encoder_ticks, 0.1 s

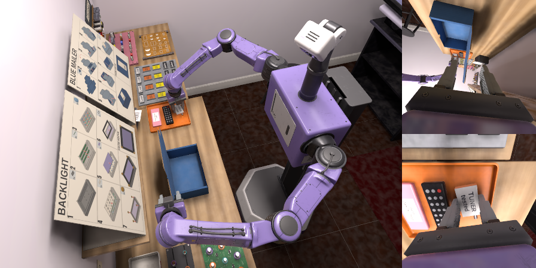R joints 98 65 66 90 -62 -86 -52, 521 -399 22, 0 0 -100, -98 -18 0, 41. L joints 87 41 109 57 -19 -106 -38, 632 206 251, 0 -77 -64, 100 0 0, 50. Torso joints 726. Base. Camera 556 616 1184, -8 -57 -82, -97 23 -6
3159,2792,2794,3071,1348,1067,1457,41,3037,2516,3285,2691,1827,837,1614,50,726,0,0,2048

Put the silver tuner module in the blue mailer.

3171,2796,2796,3077,1356,1052,1464,34,3037,2515,3285,2691,1827,836,1615,50,726,0,0,2048
